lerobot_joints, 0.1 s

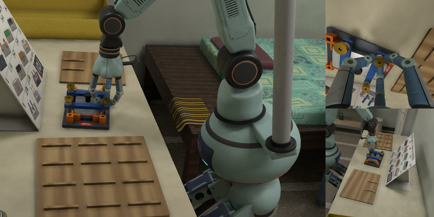R joints 3 4 121 1 43 -78, 365 -23 69, 1 0 -100, 27 96 0, 20, tips 0 -19 146, 15 9 146, -14 9 146. Torso joints 152. Base. Camera 607 1414 837, -25 -85 -47, -97 23 11
{"j1.pos": 3.4, "j2.pos": 4.3, "j3.pos": 121.4, "j4.pos": 0.6, "j5.pos": 42.6, "j6.pos": -77.8, "grip.pos": 14, "thumb_x.pos": 0.0, "thumb_y.pos": -18.6, "thumb_z.pos": 146.3, "index_x.pos": 15.1, "index_y.pos": 9.0, "index_z.pos": 145.8, "middle_x.pos": -14.5, "middle_y.pos": 9.3, "middle_z.pos": 146.4, "t1.pos": 151.5, "forward.pos": 0.0, "left.pos": 0.0, "turn_left.pos": 0.0}

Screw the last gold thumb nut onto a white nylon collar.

{"j1.pos": 3.4, "j2.pos": 4.3, "j3.pos": 121.4, "j4.pos": 0.4, "j5.pos": 42.8, "j6.pos": -48.8, "grip.pos": 3, "thumb_x.pos": 0.0, "thumb_y.pos": -9.5, "thumb_z.pos": 142.5, "index_x.pos": 6.4, "index_y.pos": 3.8, "index_z.pos": 141.4, "middle_x.pos": -5.2, "middle_y.pos": 0.7, "middle_z.pos": 140.5, "t1.pos": 151.5, "forward.pos": 0.0, "left.pos": 0.0, "turn_left.pos": 0.0}
